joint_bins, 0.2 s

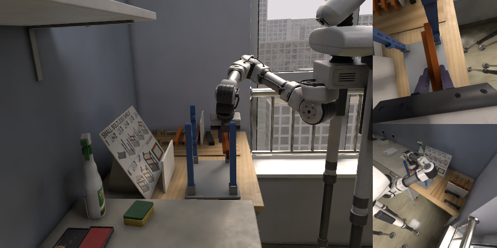R joints 48 113 -85 128 -75 104 166, 594 27 165, 3 -42 -91, -100 -4 -1, 24. Torso joints 673. Base. Camera 596 1189 579, 12 -95 -28, -99 -11 -5

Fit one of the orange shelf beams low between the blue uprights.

130 129 130 134 130 127 132 32 128 128 128 128
